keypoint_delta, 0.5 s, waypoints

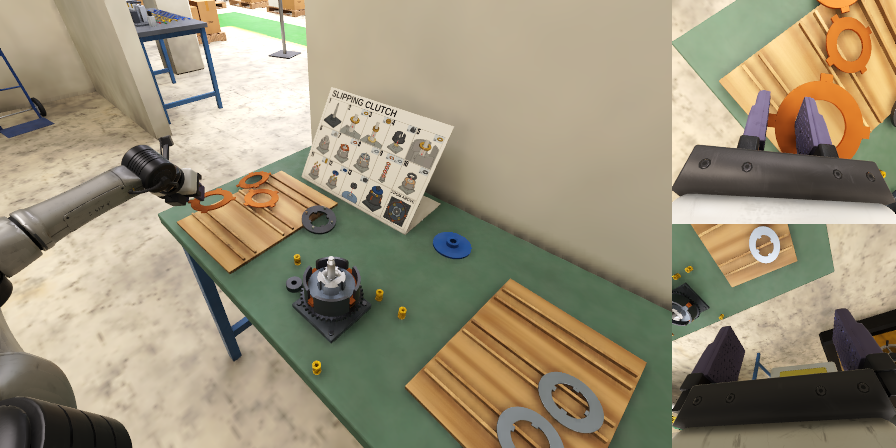R 320 177 109, 0 100 0, 51 0 -86, 94. L -360 482 676, 7 78 62, 100 -9 -1, 29. Base. Camera 613, 0 65 76, 100 0 0

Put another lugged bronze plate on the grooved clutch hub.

R500500500 L636457397537494482565490509 B500500500
